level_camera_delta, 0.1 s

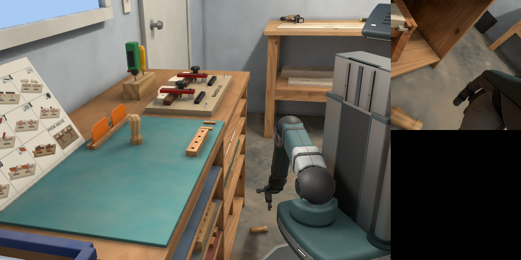R 330 1097 1602, 0 100 0, 1 0 100, 34, tips 15 13 124, 15 80 125, 7 44 74. Base. Camera 1284, -1 39 92, 100 3 0

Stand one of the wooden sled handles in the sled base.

R500518500500500500499t500500500i500500500m500499500 B500500500
